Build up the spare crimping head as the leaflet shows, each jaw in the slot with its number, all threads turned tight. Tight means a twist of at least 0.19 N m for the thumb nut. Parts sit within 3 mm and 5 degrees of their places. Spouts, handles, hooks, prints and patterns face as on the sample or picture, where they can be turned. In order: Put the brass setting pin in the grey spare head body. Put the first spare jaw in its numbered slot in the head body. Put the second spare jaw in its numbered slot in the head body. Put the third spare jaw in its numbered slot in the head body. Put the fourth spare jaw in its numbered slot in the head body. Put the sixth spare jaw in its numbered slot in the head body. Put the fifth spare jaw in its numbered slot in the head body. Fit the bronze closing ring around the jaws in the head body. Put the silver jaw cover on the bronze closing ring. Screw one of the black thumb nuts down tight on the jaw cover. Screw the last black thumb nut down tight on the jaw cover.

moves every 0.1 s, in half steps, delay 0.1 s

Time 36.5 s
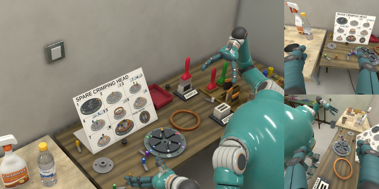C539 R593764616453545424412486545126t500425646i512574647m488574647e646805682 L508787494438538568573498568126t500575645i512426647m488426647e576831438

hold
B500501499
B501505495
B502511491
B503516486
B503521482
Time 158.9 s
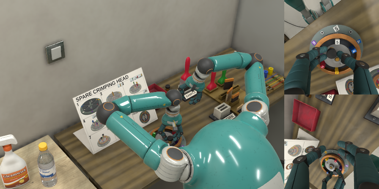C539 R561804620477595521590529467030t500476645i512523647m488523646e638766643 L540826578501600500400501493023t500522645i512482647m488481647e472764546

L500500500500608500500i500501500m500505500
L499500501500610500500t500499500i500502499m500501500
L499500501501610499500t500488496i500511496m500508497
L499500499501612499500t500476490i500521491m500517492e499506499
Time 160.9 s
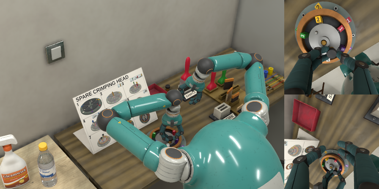C539 R561804620477595521590529467030t500476645i512523647m488523646e638766643 L539826578500600500600500492016t500519644i512485647m488487646e472775548

L503498503501536499500
L503498503500536497500
L503498503499536499500
L503498503500542500500
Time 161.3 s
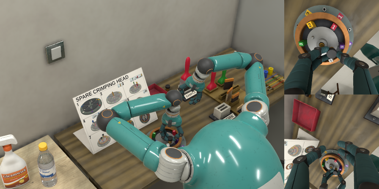C539 R561804620477595521590529467030t500476645i512523647m488523646e638766643 L539826578500600501594500465016t500519644i512485647m488487646e472775548

L503498503501568499500
L503498503500594497500
L503498503500608497500
L504498501501612499500e501502501
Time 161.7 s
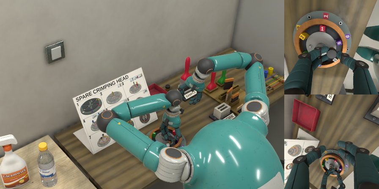C539 R561804620477595521590529467030t500476645i512523647m488523646e638766643 L539826578500600501566500425016t500519644i512485647m488487646e472777548

L504498501500610500500
L503498500499610499500
L503498500499612499500
L503498500501610499500
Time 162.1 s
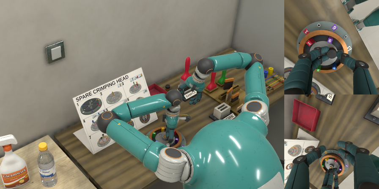C539 R561804620477595521590529467030t500476645i512523647m488523646e638766643 L539826578500600501499501400016t500519644i512485647m488487646e472778548

L503498500500610500500e501502501
L503498500499604499500
L503498500499566499500
L501498499500524500500
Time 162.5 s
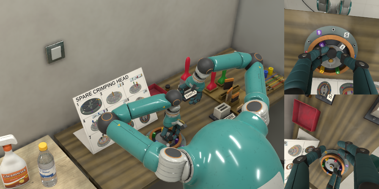C539 R561803620477595521590529467030t500476645i512523647m488523646e638765643 L539826579500600501420501440016t500519645i512485647m488487646e472780548

hold
hold
Lt500485494i500514495m500512496
L501498499500498500500t500499500i500501500m500501500
Lt500501500i500499500m500499500
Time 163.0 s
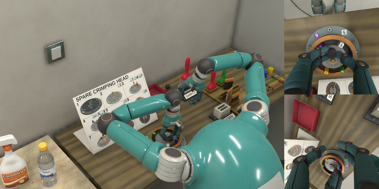C539 R561804620477595521590529467030t500476645i512523647m488523646e638766643 L539826579501600501414501449017t500520645i512485647m488487646e472780548

L501498499500494500500t500502500i500497500m500497500
L501500499500478500500t500503499i500496499m500497499
L500500500500456500500t500505500i500492500m500491500
L500500500499424501500t500505500i500493500m500491500
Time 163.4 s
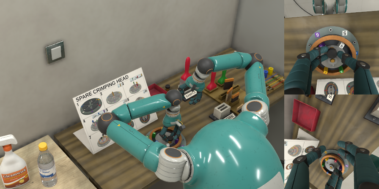C539 R561804620477595521590529467030t500476645i512523647m488523646e638766643 L540826578501600501418501442023t500523645i512482647m488483646e472780548

L500500500499398501500t500502501m500494501
L500500500500386500500t500499500m500498500e499488499
L499500501500384500500t500498500
L499498501500384500500t500499500
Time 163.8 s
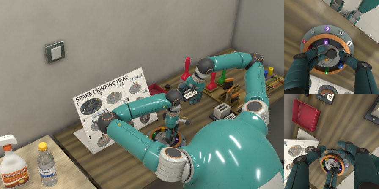C539 R561804620477595521590529467030t500476645i512523647m488523646e638766643 L540826578500600500464500407034t500527645i512476647m488476647e472778548

L500498500500384500500
L501500499500384500500
L500500500499384501500e499486499
L500500500499384501500
